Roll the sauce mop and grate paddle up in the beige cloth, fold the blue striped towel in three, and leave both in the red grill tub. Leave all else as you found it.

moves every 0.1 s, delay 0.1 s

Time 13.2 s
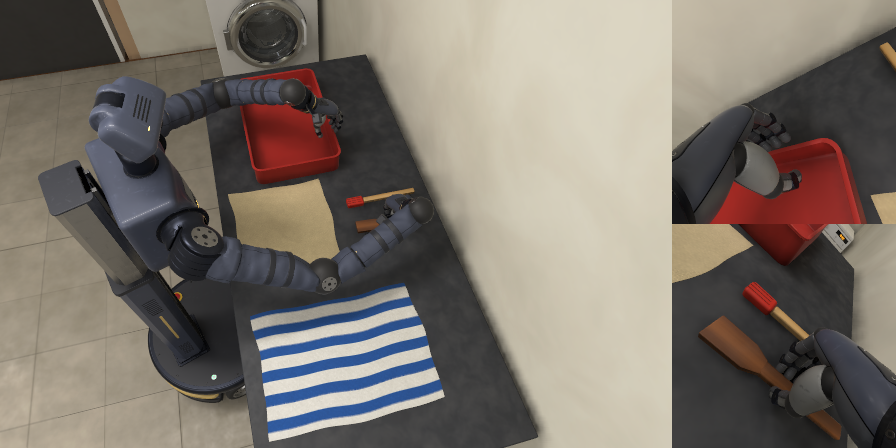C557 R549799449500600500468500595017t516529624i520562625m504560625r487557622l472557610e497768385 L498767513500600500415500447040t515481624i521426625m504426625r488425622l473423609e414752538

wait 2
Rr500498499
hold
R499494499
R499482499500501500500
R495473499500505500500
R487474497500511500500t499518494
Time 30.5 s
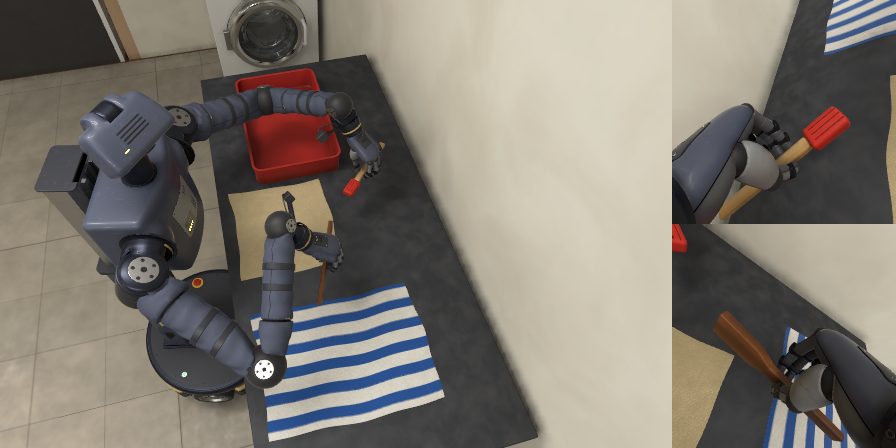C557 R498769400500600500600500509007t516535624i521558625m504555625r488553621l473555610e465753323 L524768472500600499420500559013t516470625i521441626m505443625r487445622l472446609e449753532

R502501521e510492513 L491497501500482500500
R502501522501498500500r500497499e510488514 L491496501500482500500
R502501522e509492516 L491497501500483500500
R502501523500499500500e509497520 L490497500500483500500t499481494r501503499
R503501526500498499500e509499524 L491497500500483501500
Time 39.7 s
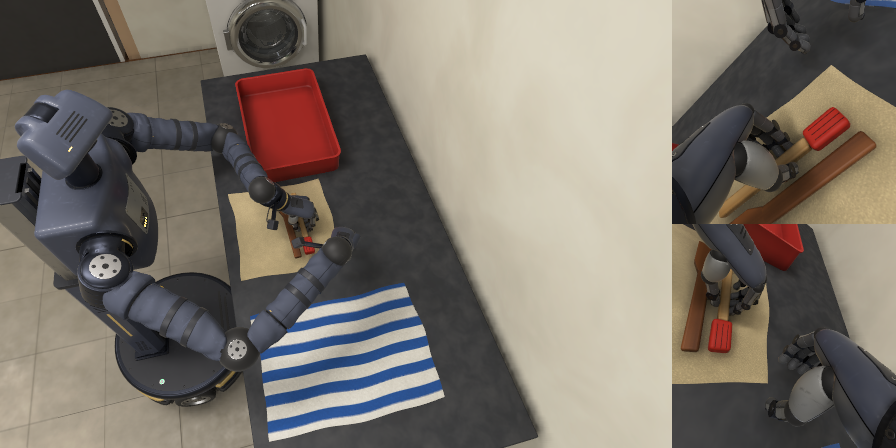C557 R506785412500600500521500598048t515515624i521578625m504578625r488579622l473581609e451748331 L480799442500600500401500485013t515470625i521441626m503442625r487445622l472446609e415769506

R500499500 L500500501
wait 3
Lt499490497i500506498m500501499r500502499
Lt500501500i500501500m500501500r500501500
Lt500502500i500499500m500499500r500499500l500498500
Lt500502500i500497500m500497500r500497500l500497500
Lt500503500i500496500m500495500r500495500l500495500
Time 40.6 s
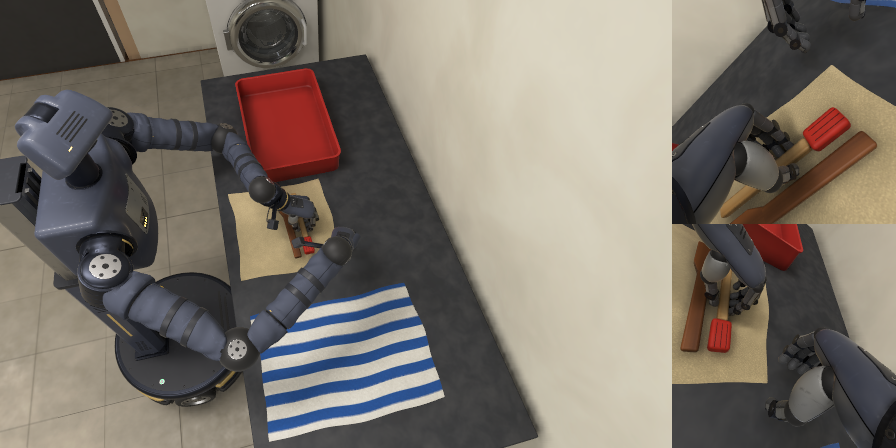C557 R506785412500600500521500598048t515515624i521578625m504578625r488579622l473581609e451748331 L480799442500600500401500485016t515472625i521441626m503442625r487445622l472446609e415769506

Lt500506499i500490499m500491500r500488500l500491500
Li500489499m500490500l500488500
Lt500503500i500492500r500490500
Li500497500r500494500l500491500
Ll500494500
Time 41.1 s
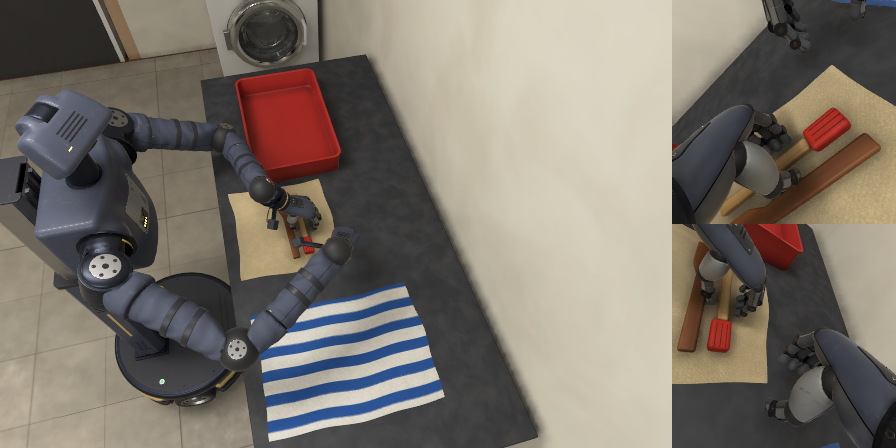C557 R506785412500600500521500598048t515515624i521578625m504578625r488579622l473581609e451748331 L480799442500600500401500485033t515478624i521429625m503430625r487431622l472432609e415769506

Lm501499501
L499499500
hold
R500499501
L501492502500501500500e503493504
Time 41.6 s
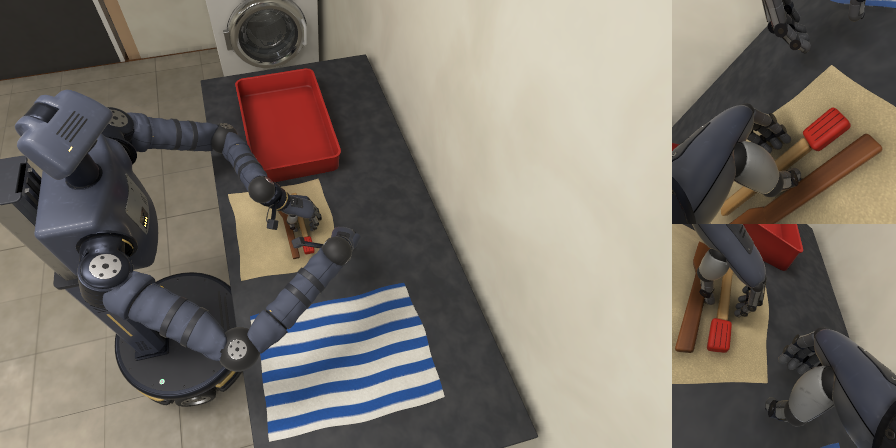C557 R506785412500600500521500598048t515515624i521578625m504578625r488579622l473581609e451748331 L480799442500600500401500485035t515478625i521428625m504429626r487428622l472426609e415769506

R500500501500499500500e501497500 L501478505500504500500
R499501502500498500500 L503474510500511500500
R499501503500497500500 L504482518500520501500
R499502505500495500500 L505490524500526501500
R500502505500495500500 L506495526499528500500
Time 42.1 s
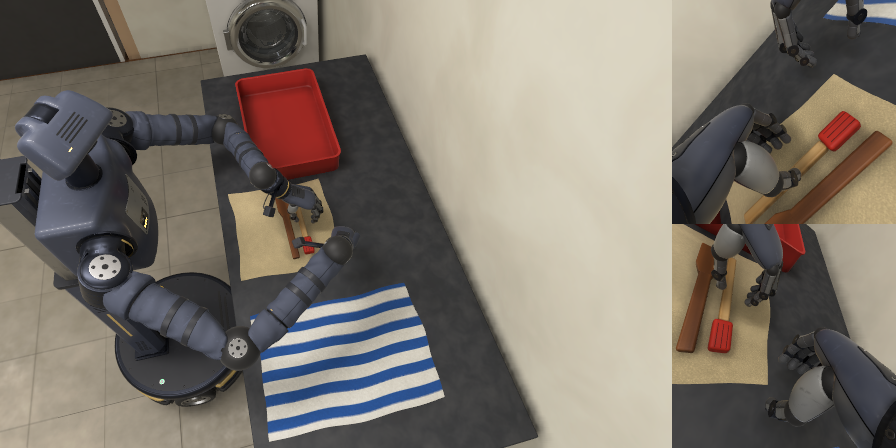C557 R506785413500600500519500598048t515515624i521578625m504578625r488579622l473581609e451747332 L482790446500600501400500502035t515478625i521428625m504429626r487428622l472426609e415764513

R500502504500496500500 L507496525499529500500
R500502504500495500500 L506496524499529500500
R500502504500495500500 L506497524500528500500
R500501505500496500500 L506498525500528500500
R499501505500496500500 L506497525499528500500
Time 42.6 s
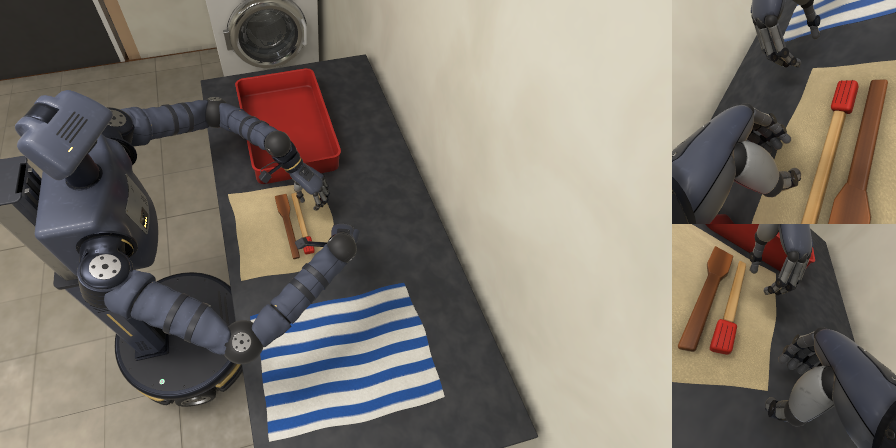C557 R506786415500600500510500600048t515515624i521578625m504578625r488579622l473581609e453748335 L485788459499600500415499552035t515478625i521428625m504429626r487428622l472426609e408759525

R499502504500495500500 L506497525499528500500
R500503505500494500500 L507498525500528499500
R500504507500493500500 L506500524500529499500
R499506512500488500500 L506505523500528500500
R499510518500481499500 L505512521500525500500
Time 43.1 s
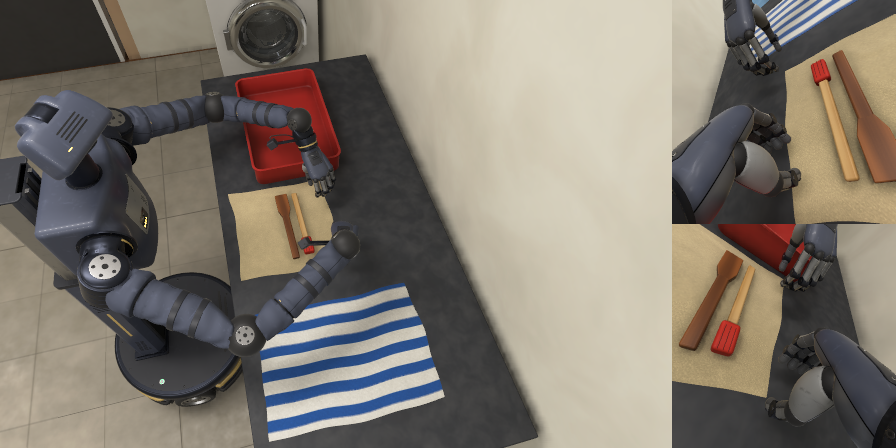C557 R506788419500600500497500600048t515515624i521578625m504578625r488579622l473581609e455749342 L489787474500600499457500590035t515478625i521428625m504429626r487428622l472426609e411755525

R499510518500481499500 L504513515500518500500
R499506510500490500500 L502508507
L500501501501502500500
hold
hold
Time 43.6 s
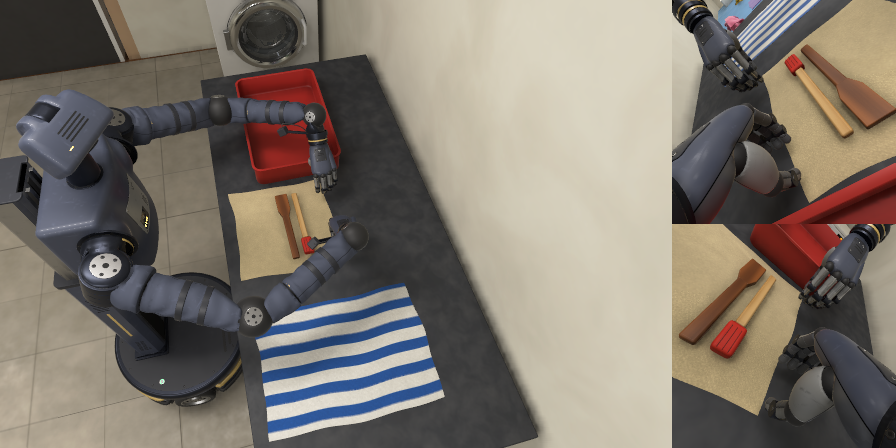C557 R506791425500600500477500597048t515515624i521578625m504578625r488579622l473581609e456749350 L490792479499600499477500597035t515478625i521428625m504429626r487428622l472426609e413755522

hold
L500501501
R501501500 L500501502
hold
hold
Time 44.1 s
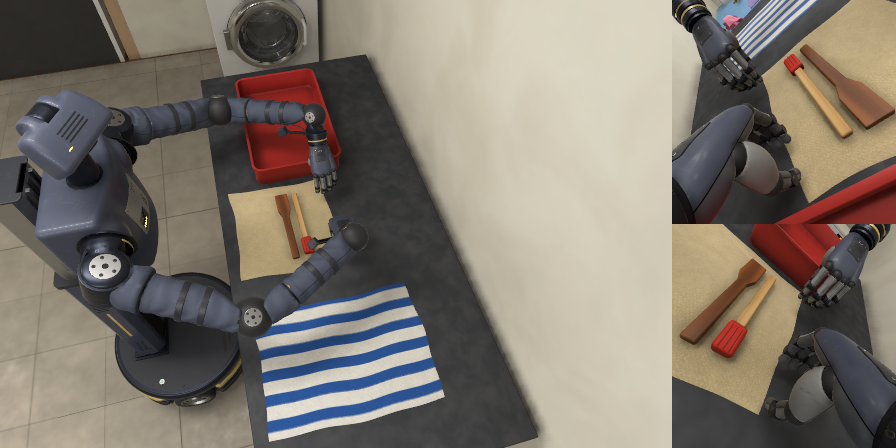C557 R506791424500600500477500597048t515515624i521578625m504578625r488579622l473581609e456750350 L490792479499600500477500597035t515478625i521428625m504429626r487428622l472426609e413755522

L501500500
hold
R500501500 L500502500t500503500i500497500m500496500r500497500l500496500
R498511497500499500500 L499511504t500507500i500493500m500493500r500493500l500493500
R496521494 L499521507500499499500i500494500
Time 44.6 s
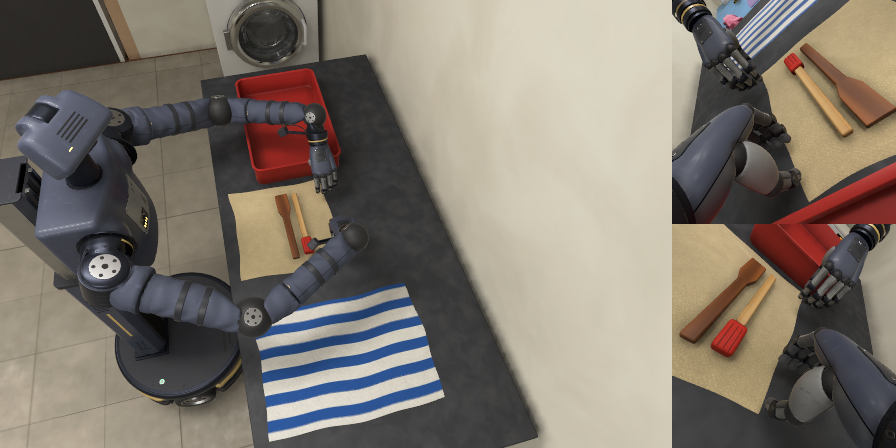C557 R506792424500600500477500597048t515515624i521578625m504578625r488579622l473581609e456750350 L490792479499600500477500597038t515479625i521427625m504426626r487426622l472424610e413755522

R497521494499499500500 L499521506
R499514497 L499514502
R499506500 L500507500
R499502500
hold
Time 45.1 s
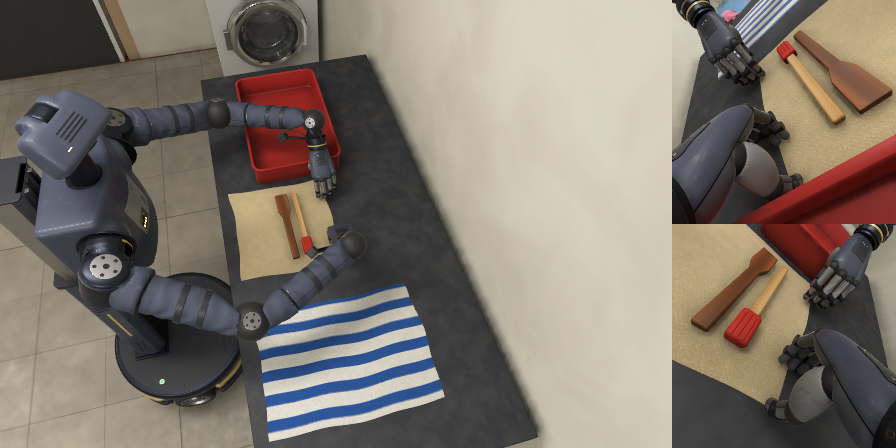C557 R505800423500600500476501597048t515515624i521578625m504578625r488579622l473581609e455754349 L490799481501600500476500597048t515485625i521422625m504422625r487421622l472420609e412758522

Rm500501501
Rt500505501i500496501m500497501r500496500l500495500 Lt500493500i500504500m500504500r500504500l500503500
R500502501m500496500r500495500 L500502499i500505500m500505500r500505500l500504500
R500502503t500505500i500495500m500495500r500495500l500495500 L501502498t500493500i500505500m500505500r500505500
R500503503t500505500i500494500m500495500r500495500l500495500 L501503496t500494500i500505500m500505500r500505500l500504500
R500503503t500505500i500494500m500495500r500495500l500495500 L501503496t500495500i500505500m500505500r500505500l500504500
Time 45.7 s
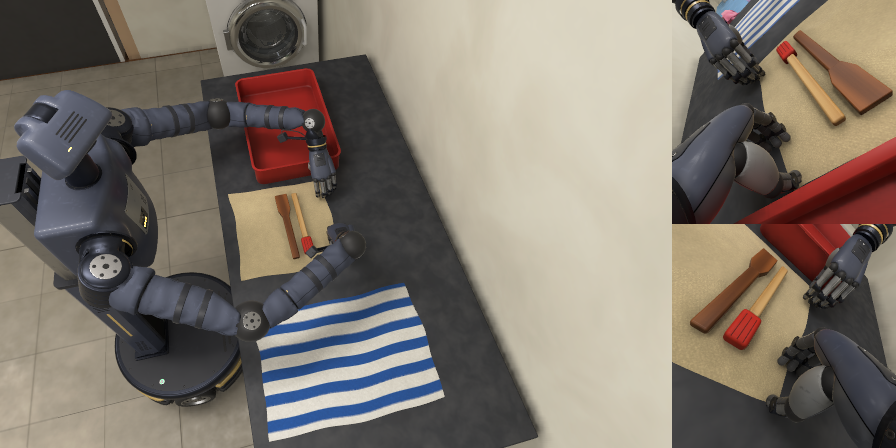C557 R505799423500600500476500597040t515519625i521574626m504574625r488574622l472576609e455754349 L490799481500600500476500597039t515480625i521426625m504426625r487426622l472423609e412758522

R500502503t500504500i500495500m500495500r500495500l500495500 L501503496t500495500i500505500m500505500r500505500l500504500
R500503504t500505500i500494500m500495500r500495500l500495500 L502503496t501494500i500506500m500505500r500506500l500505500
R500503504t500505500i500494500m500495500r500495500l500495500 L502503496t501494500i500506500m500505500r500506500l500505500
R500502503t500505500i500494500m500495500r500495500l500495500 L502503496t501493500i500506500m500505500r500506500l500505500
R500503503t500505500i500494500m500495500r500495500l500495500 L501503496t500493500i500506500m500505500r500506500l500505500
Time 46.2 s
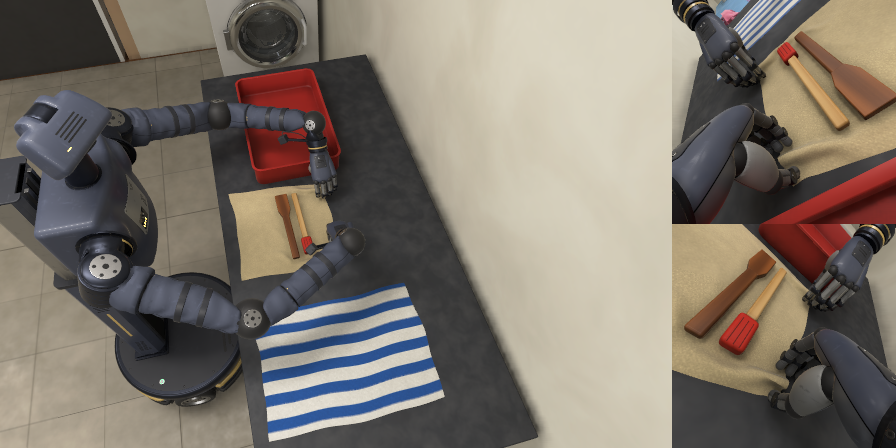C557 R504799425500600500476500597025t515526625i521566626m504566625r488566622l472568609e455754351 L491799479500600500476500597026t515475625i521434626m504434625r487434622l472430609e412758521

R500503504t500505500i500493500m500495500r500495500l500495500 L501503495t500493499i500506500m500505500r500506500l500506500
R499503504t500506500i500493500m500495500r500495500l500495500 L501503495t500493499i500506500m500505500r500506500l500506500
R500503503t500506500i500493500m500495500r500495500l500495500 L502503495t500493500i500506500m500505500r500506500l500506500
R500503503t500506500i500493500m500495500r500495500l500495500 L502503496t500495500i500506500m500505500r500506500l500506500
R500503503t500506499i500493499m500495500r500495500l500495500 L501503496t500495500i500506500m500505500r500506500l501506500
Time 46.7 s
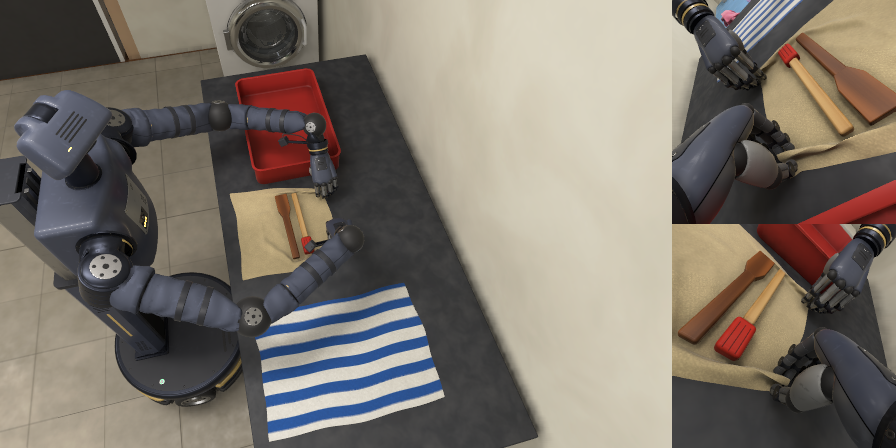C557 R504799427500600500476500597008t515534625i521557626m504559625r488558622l472560609e455754352 L491799477500600500476500597008t515466625i521444626m504442625r487444622l472439610e413758520

Rt500506499i500492498m500495500r500495500l500495500 Lt500493499i500506499m500505500r500506500l501506500
R500504500t500506500m500495500r500495500l500495500 Lt500493500i500506499m500505500r500506500l500506500
Rm500495500r500495500l501495500 Lt500493500m500506500l500506500
Rt500501500m500494500r500495500l501495500 Lm500506499
R501504499t501510497m500497499 Lt502487496i499506498m500504498
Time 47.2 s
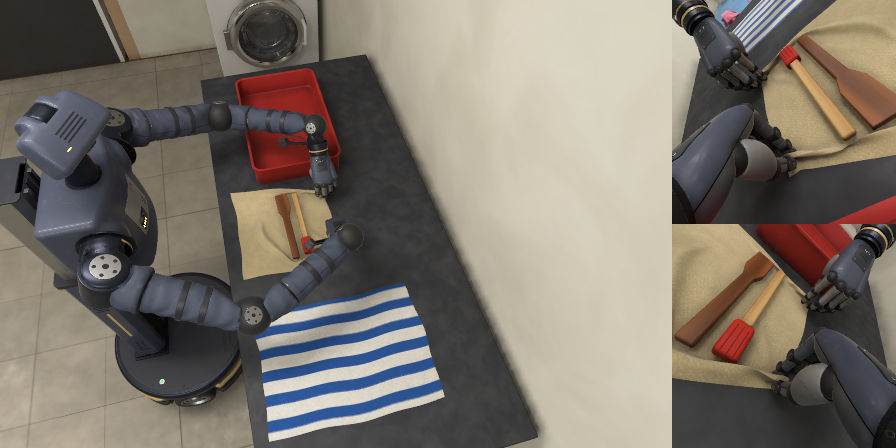C557 R503799428501600500476500597000t515538626i522551626m504552626r487550622l472551609e456754352 L491799476501600500476500597000t514463626i522450625m504449627r487453622l472449610e414758519

Rt502524490i498488495m501494496 Lt503473489i498513494m500507495
Rt504536483i497482492m501491495 Lt505461481i497520491m501511494
Rt505538480i497480490m501490494 Lt506459479i497522489m501511494
Rt506536481
hold
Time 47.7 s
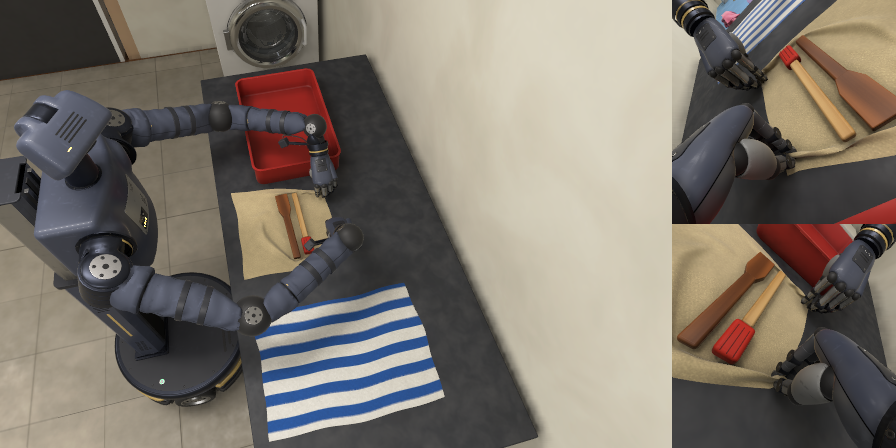C557 R503799428500600500476500597000t513542624i522551626m503551626r487547622l473549609e456754352 L491799475501600500476500597000t513461626i521450626m503450626r487453622l472451610e413758519

Ri498479490 Lt507461480
hold
R501501499 L500502501
R497491498 L497492501
R493479497 L492480500
R488472496 L488472497
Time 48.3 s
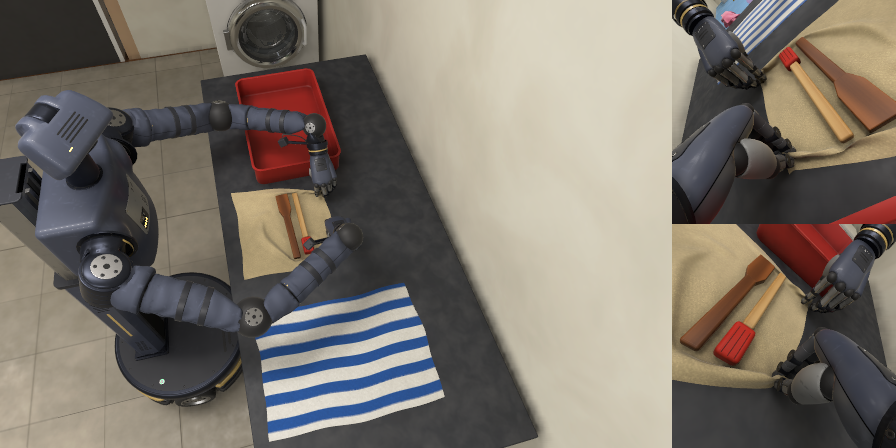C557 R502796428500600499476501597000t513542624i521551626m503552625r487547622l473549609e456753350 L490796476500600500476500597000t513459625i521449626m502450625r487453622l472451610e413758521

R484473496 L483473495
R479478494 L479478495
R476483494 L476483494
R474488493 L474488493
R472492492e494497478 L472492493
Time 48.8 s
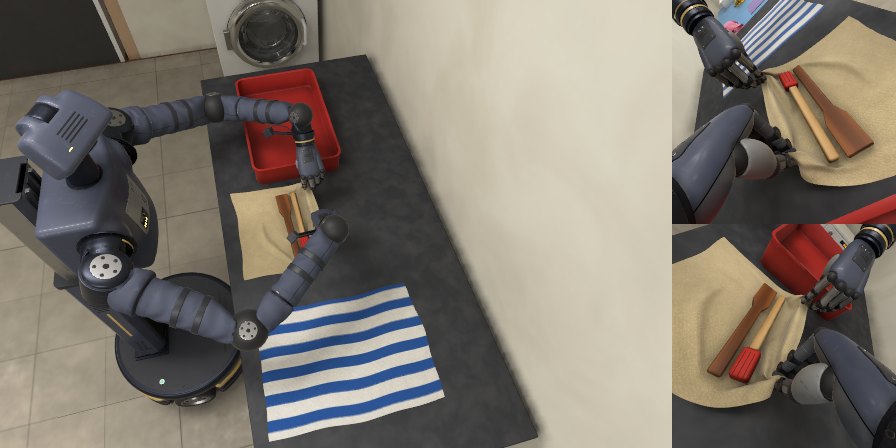C557 R491785425501600499476501597000t513542624i521551626m503552625r487547622l473549609e454751340 L479785473501600500476500597000t513459625i521449626m502450625r487453622l472451610e407756528

R471499492 L471499493
R472506492 L472506493
R473512493 L473512493e482506512
R475515493 L475515493
R476518493 L476518494
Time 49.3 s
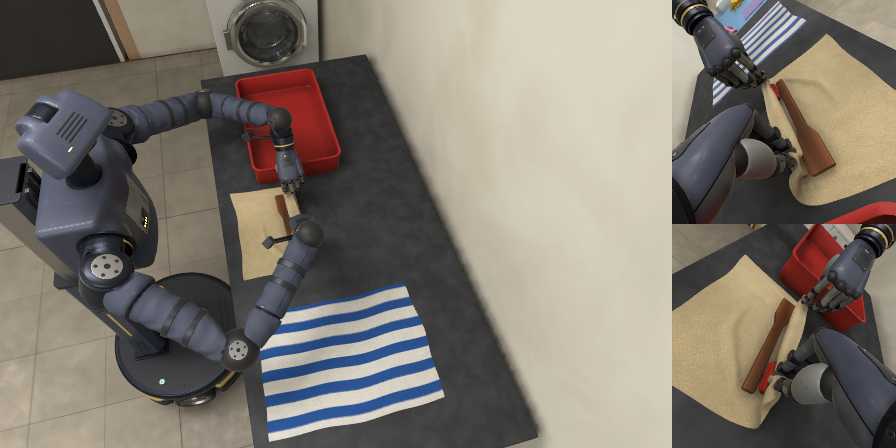C557 R476788421501600499476501597000t513542624i521551626m503552625r487547622l473549609e449753330 L464788469501600500476500597000t513459625i521449626m502450625r487453622l472451610e397760535

R478518494 L478519494
R487512496 L487512497
R495507498 L496504499
hold
hold
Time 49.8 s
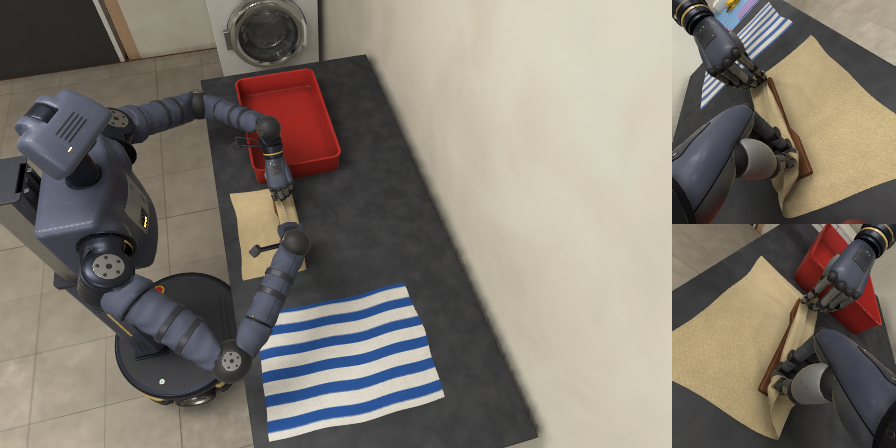C557 R470793420501600499476501597000t513542624i521551626m503552625r488547622l473549609e446756326 L458793467500600500476500597000t513459625i521449626m502450625r487453622l472451610e393762537

hold
hold
R500499500 L499499500
R500499499
R499499499
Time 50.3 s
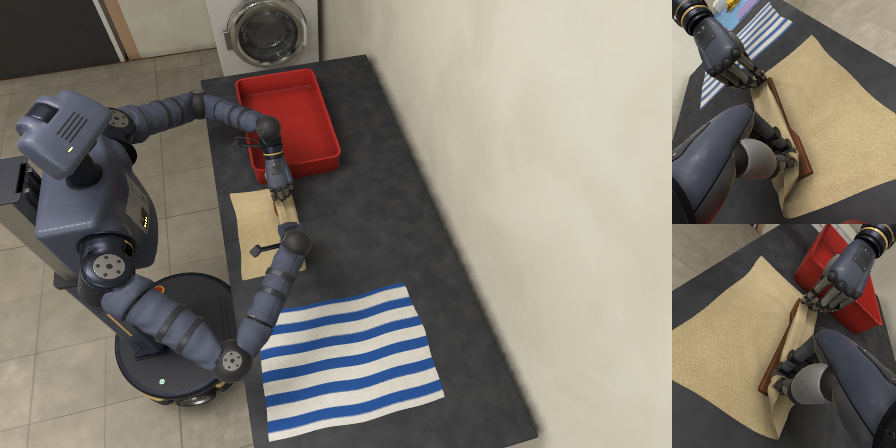C557 R470793420500600499476501597000t513542624i521551626m503552625r488547622l473549609e446756326 L458793467500600500476500597000t513459625i521449626m502450625r487453622l472451610e393762537

hold
hold
R500500500
hold
Rt506530485i498483492m501492496r500503500l499503501 Lt506467484i498519492m503507496r500497500l499498500
